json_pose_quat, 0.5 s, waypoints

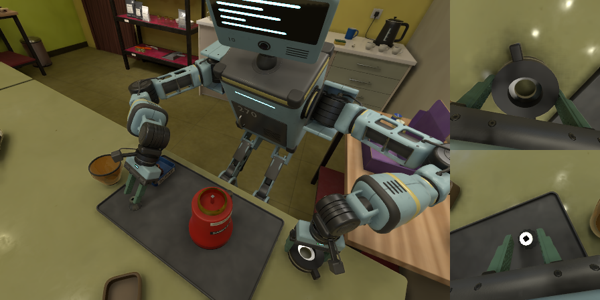R 652 -127 60, 54 -3 -84, -7 -100 0, 40. L 449 384 19, -1 0 -100, 40 -92 0, 96. Base. Camera 821 310 633, -62 -40 -67, -60 80 7
{"right": {"position": [0.652, -0.127, 0.060], "rotation": [0.008, 0.959, -0.034, 0.281], "gripper": 0.040}, "left": {"position": [0.449, 0.384, 0.019], "rotation": [0.001, 0.979, 0.203, -0.003], "gripper": 0.096}, "base": [0.000, 0.000, 0.000]}

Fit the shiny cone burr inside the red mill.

{"right": {"position": [0.658, -0.128, 0.043], "rotation": [0.008, 0.959, -0.036, 0.282], "gripper": 0.000}, "left": {"rotation": [0.002, 0.980, 0.199, -0.002], "gripper": 0.070}}
